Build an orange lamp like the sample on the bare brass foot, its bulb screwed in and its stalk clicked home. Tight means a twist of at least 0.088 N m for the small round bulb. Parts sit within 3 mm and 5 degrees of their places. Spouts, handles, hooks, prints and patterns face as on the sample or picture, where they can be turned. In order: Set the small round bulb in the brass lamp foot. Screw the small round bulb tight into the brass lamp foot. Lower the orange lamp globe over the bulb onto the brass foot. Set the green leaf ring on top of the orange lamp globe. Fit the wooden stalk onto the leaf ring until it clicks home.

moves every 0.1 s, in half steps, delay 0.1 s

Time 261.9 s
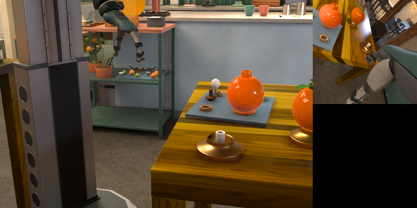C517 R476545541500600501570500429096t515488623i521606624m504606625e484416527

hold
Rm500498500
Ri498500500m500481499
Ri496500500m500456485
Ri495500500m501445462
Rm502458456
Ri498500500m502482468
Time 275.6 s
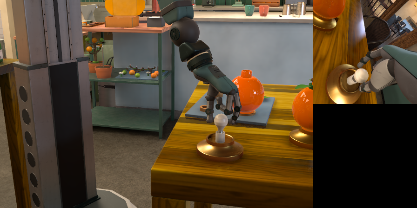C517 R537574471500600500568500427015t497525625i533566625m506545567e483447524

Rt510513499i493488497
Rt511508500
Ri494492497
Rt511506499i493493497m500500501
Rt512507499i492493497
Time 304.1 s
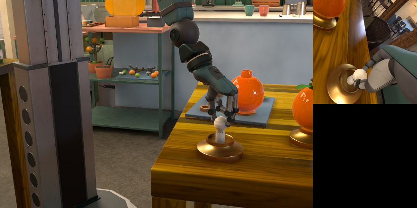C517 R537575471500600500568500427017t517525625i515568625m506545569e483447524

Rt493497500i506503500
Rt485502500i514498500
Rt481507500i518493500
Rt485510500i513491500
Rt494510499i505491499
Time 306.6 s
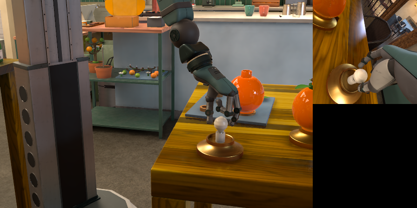C517 R537575472500600500568500427018t499524625i531568626m506545569e483448524

Rt508513499i494488497
Rt509512499i493488497
Rt510506500i494492498
Rt511505500
Rt512505499i493494497
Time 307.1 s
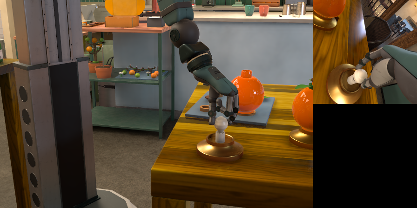C517 R537575471500600500568500427006t499532625i531560625m506545569e483447524

Rt513506498i492494496
Rt513508497i491493496
Rt513509497i492492497
Rt512510497i492491497
Rt511511497
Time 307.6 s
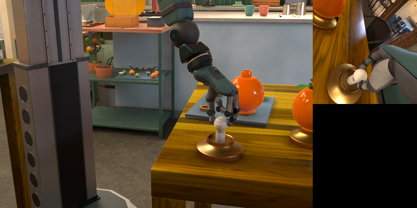C517 R537575471500600500568500427015t509526625i522566625m506545569e483448524

Rt508512497
Rt503497500i498503500
Rt501494500i499505500
Rt499495500i501505500
Rt491497500i507502500
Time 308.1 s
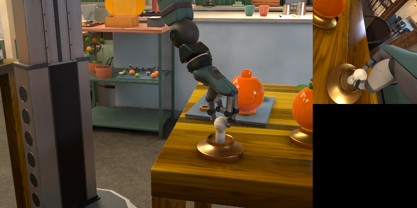C517 R537575471500600500568500427020t517523624i515570625m506545569e483448524

Rt484503500i515497500
Rt481508500i518492500
Rt486510500i512491500
Rt496511500i503490500
Rt506512499i496489498
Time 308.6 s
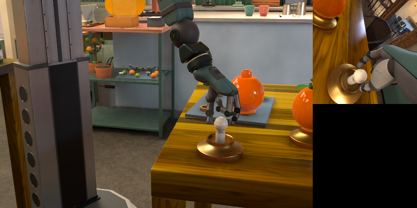C517 R537575472500600500568500427015t497526625i533566625m506545569e483448524

Rt510513499i493488497
Rt510507500i494492498
Rt510506500i494493498
Rt511505499i493494497
Rt512506498i493494496
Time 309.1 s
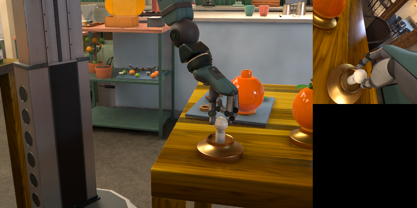C517 R537575471500600500568500427006t500531625i531561625m506545569e483447524

Rt513507498i492493497
Rt513508497i492493497
Rt513509497i492492497
Rt512510497i493490497
Rt511511497
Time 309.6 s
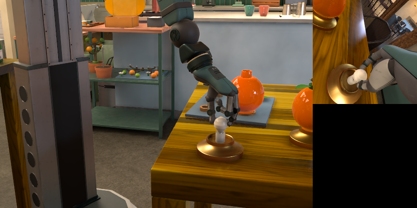C517 R537575471500600500568500427015t509526624i521566625m506545569e483448524

Rt506498500i497502500
Rt504495500i498505500
Rt502494500i498506500
Rt495496500i504504500
Rt487500500i513499500
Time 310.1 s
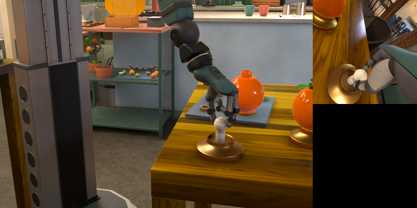C517 R537575472500600500568500427021t517522624i514571625m506545569e483448524

Rt481506500i518494500
Rt483509500i515491500
Rt492510500i507491499
Rt503512500i499489499
Rt509513499i493488497
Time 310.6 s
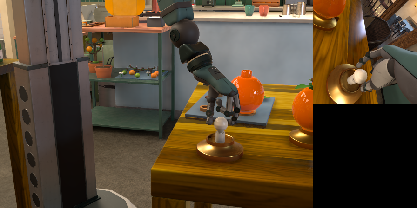C517 R537575471500600500568500427013t496527625i534564625m506545569e483448524

Rt511508500
Ri494493498
Rt510506500i494494498
Rt512505499i493494497
Rt513505498i492494497
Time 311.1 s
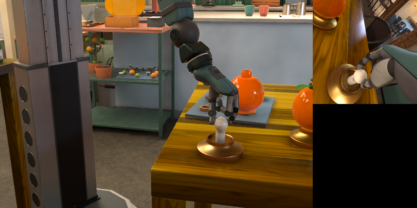C517 R537575472500600500568500427006t500532624i529561625m506545569e483447524

Rt515506498i492494497
Rt515507498i492494497
Rt516508498i493493497
Rt514510498i494492498
Rt510509498i497492498
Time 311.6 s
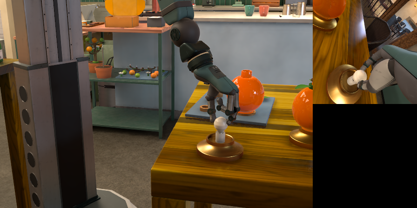C517 R537574472500600499569499427013t508527624i519564624m506545569e483447524

Rt508504499i498497499
Rt508496500i499505500
Rt508494501i498508501
hold
Rt500496500
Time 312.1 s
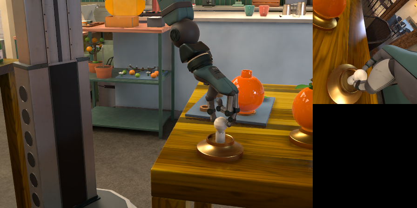C517 R537575472500600500568500427021t517522624i515571625m506545569e483447524

Ri501501500
Rt498499500
Rt500501500i499500500
Rt499501500i500501500m500499504
hold
Rt499499500i501502500m500499504
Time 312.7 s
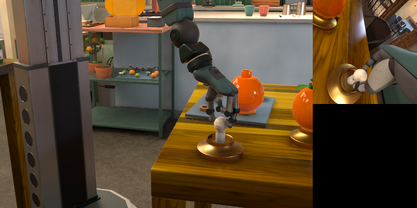C517 R537575471500600500568500427024t516520624i514573626m506545570e483448524

Rt499494500i500506500
hold
hold
hold
hold
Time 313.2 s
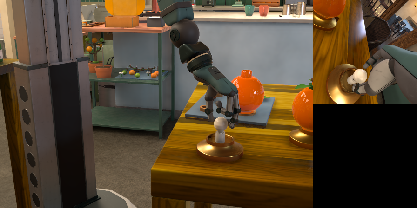C517 R537575471500600500568500427032t515514624i515579626m506544574e483448524

hold
R500494500
R500484500
R500470500
R500460500
R500458500
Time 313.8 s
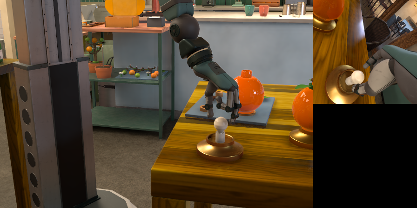C517 R537571471500600500568500427032t515514624i515580626m506544574e483444524

R500466500
R500482500
R500494500
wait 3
Rt500496501i501505501m499500507
Rt500487501i504514501m499505525
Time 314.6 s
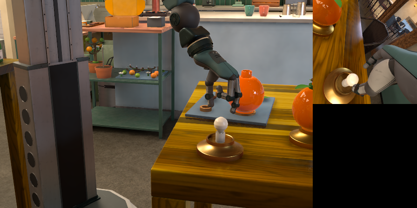C517 R537565472500600500568500427032t515514624i515580626m506544574e483437524

Rt500479500i505522500m499529545
Rt500479498i506519498m498552542
Rt500486497i506512498m498550525
Ri504505499m503533506
Rm503518500
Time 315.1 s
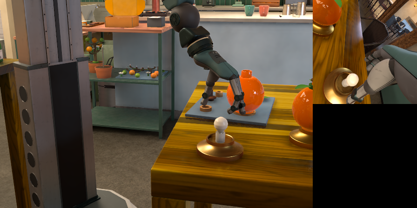C517 R537565472500600500568500427091t515490624i522604625m504588625e483437524

hold
hold
hold
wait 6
R503490507498500498500t500513502i500493501m500493500
R505480515495498495500t500518502i500488501m500489500
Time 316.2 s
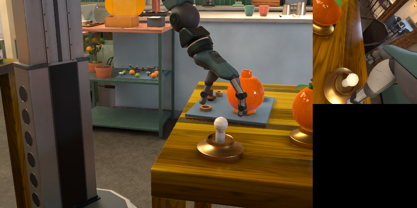C517 R537565472500600500568500427096t515488623i524605624m507606626e483437524

R514474535488494488500t500516501i500487500m500489500
R519474552481490482500t500512500i500489500m500488500
R524474561478488478500t500505500i500489500m500488500
R527474566478488476500t500506500i500495500m500488500
R530474572478488476500i500496500m500495500
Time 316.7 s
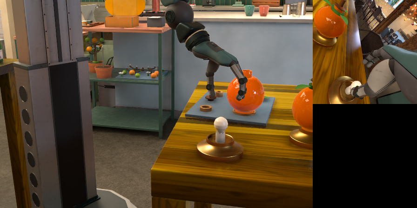C517 R541559480512599488571483432065t515508624i524587626m506589626e487431527

R532474579480486476500t500501500i500499500m500500499
R537474586484484479500t501505500i500497500m500499500
R542474593489482484500t500501500i500499500
R546476594496480491500t500505500i500498500m500496500
R546478594500480500500t500499500m500499500
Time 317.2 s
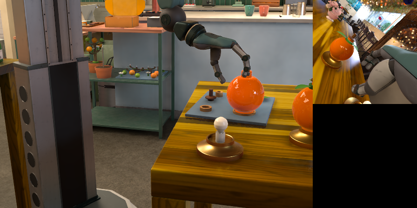C517 R550552500533591476574459447054t515513624i524583625m506583625e494429536

R548482594506480509500
R546484592509480516500
R546488585512482523500
R541492577513484527500
R539494568515486529500
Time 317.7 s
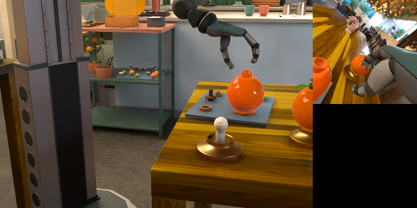C517 R562547523528595486585468459054t515513624i524582626m506581625e501421549

R535496563513488529500
R534502559513488529500
R531510554511488528500
R522518536507492519500
R511524518
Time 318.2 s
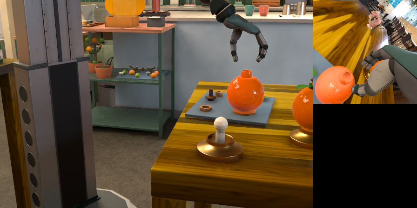C517 R569548539504600499594496467054t515513624i524582626m506582625e504417558

R501520506
R500508502500500500500
hold
hold
R500508500
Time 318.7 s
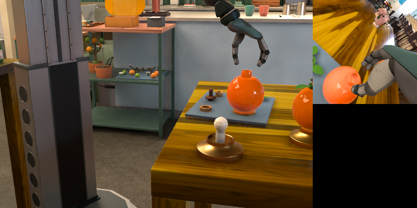C517 R571552542500600500595500468054t515513624i524582626m506582625e505420559

R500518502
R498530502
R500536502
R500534500
R500524500
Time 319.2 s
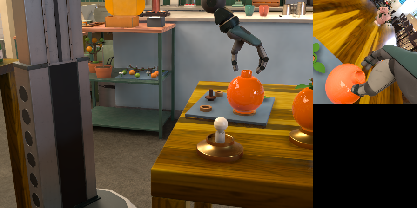C517 R570558542500600500595500468054t515513624i524582626m506582625e506425559

R498512500
R500504500
hold
R500500500t500505500i500495500m500495500
hold
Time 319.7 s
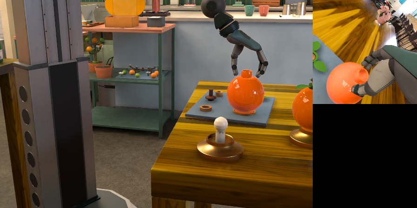C517 R570560542500600500595500468054t515513624i524581626m506581625e506428559

Ri500495500m500495500
Rt500504500i500495500m500495500
Rt500504500i500495500m500495500
Rt500504500i500495500m500495500
Rt500504500i500495500m500495500
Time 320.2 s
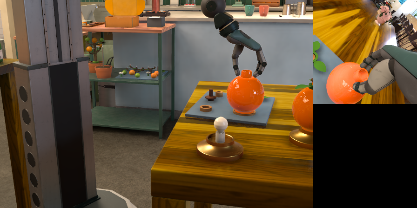C517 R570560542500600500595500468038t515520625i524573626m506573625e506428559

Rt500504500i500494500m500495500
Rt500504500i500494500m500495500
Rt500505500i500494500m500495500
Rt500501500i500499500m500499500
Rt500507499i500497499m500497499
Rt501513497i499494498m500495498
Rt501517496i499492498m500493497
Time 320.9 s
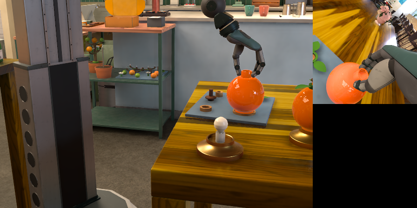C517 R570560542500600500595500468027t516524625i524566626m506567626e506428559

hold
Rt501517496i499491498m500491497
hold
hold
hold
R500488500
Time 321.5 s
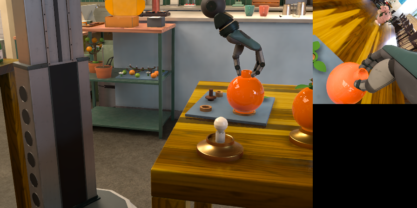C517 R570560542500600500595500468026t515525625i524565626m507566625e506428559

R500474500
R500454500
R498434498
R493416484500504500500
R484410467500506500500
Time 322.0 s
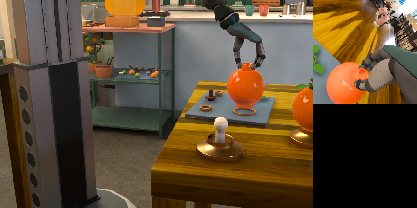C517 R570552542500600500595500468026t515525625i524565626m507566625e505420560

R472424440500512500500
R462440418500516502500
R456456405502520502500
R453466400500522500500
R451474398500522500500
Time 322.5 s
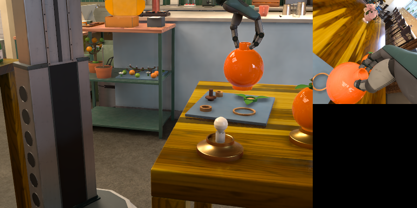C517 R563535526500600500591500458026t515525625i524565626m507566625e497405553

R450478395500520500500
R452482396500520500500
R450488395500520500500t503517495m499492497
R448492395500520500500
R448494395500520500500
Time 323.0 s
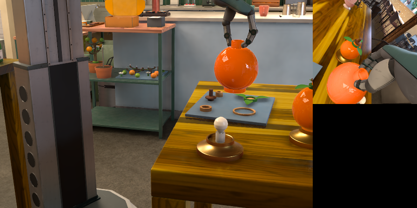C517 R551530500500600500581500441026t515525625i524565626m507566625e489402540

R450498395500520500500
R453504402500518500500
R460512418500514500500
R467518437498512500500
R480522462
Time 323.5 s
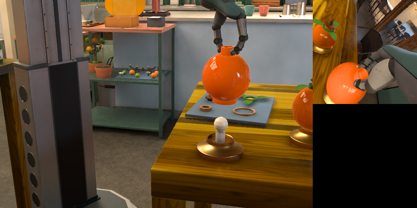C517 R540531476500600501570501429026t516525624i524566626m506566625e481406529

R491522484
R496512497500500500500
hold
Rt501516496i498490497
R500498500
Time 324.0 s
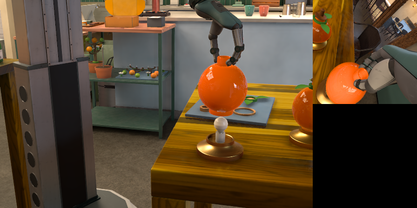C517 R537536471500600500568500427026t517525624i524566626m506566625e481410526

R500500500
R500506500
R500516500
R500530500
R500542500
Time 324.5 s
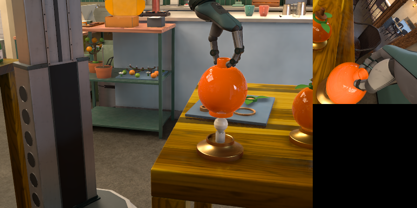C517 R537537471500600500568500427026t516525624i524566626m506566625e481412526

R500550500
R498554500
R498546500
R500534500
R500522500
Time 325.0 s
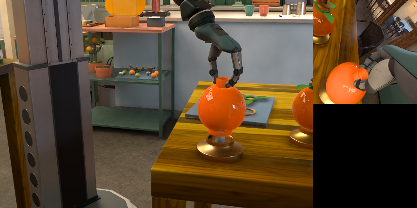C517 R537550471500600500568501427026t516525624i524566626m506566625e483423524

R500516502t500517496
R500514502
R500514500
hold
hold
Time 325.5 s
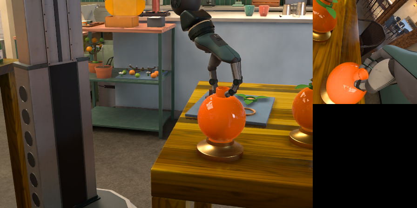C517 R537555471500600500568500427026t515525625i524565626m506566625e483428524

hold
hold
R500498500
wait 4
R500498500
hold
hold
R500500500t501512497i499494498m500495498
Rt500504500i500498500m500498500
Rt500499500i500501500m500501500
Rt500497500i500504500m500504500
Rt500495500i500507500m500506500
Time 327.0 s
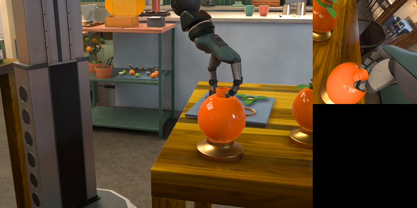C517 R537555471500600500568500427029t515523625i524566626m506567626e483428524

Rt500488499i500515499m500514499
Rt500491500i500512500m500511500
Rt500495500i500507500
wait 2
R498498500
R498490500t500501500
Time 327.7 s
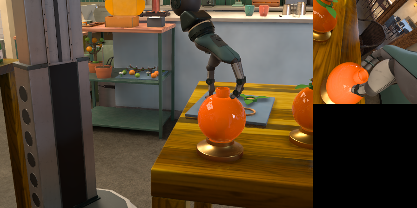C517 R537555471500600500568500427053t515513625i524580626m506580625e483428524

R498480500
R500464500
R500454500
R500458500
R500470500
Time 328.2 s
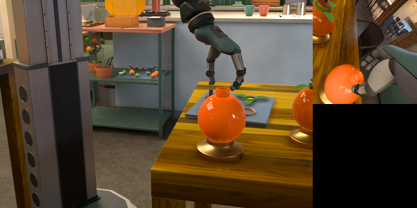C517 R537549471500600500568500427052t515513625i524580626m506580625e483422524

R500484498
hold
R500500500
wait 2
Rt501497500i499504501m500494498
Rt500489501i496513501m499479487
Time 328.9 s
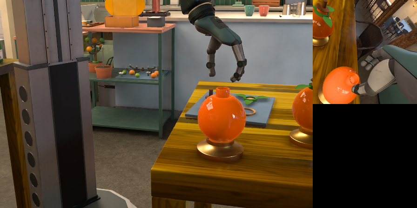C517 R537545471500600500568500427052t515513625i524581626m506580625e482418525

Rt500480500i494520500m499467468
Rt500478498i494520497m500473459
Ri495512497m501485468
Rm501495484
Rm501498493
